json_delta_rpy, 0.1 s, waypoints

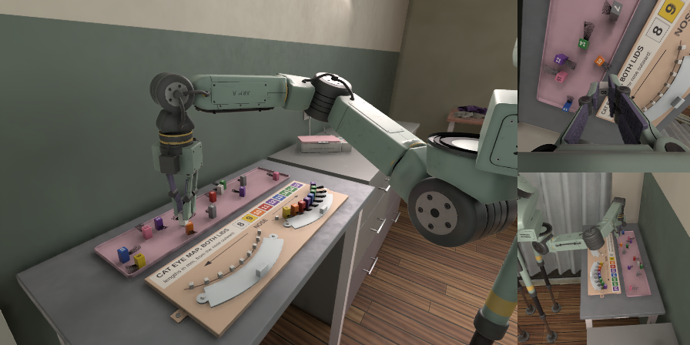R 699 184 85, 1 0 -100, -90 -43 -1, 14. Base. Camera 243 509 391, 56 -74 -38, -79 -61 1

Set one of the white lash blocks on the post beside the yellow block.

{"arm": {"position": {"x": -29.0, "y": -52.0, "z": 0.0}, "rotation": {"roll": -0.1, "pitch": 0.8, "yaw": 32.1}, "grip": 0.07}, "base": {"forward": 0.2, "left": 0.2, "turn_left": 0.0}}
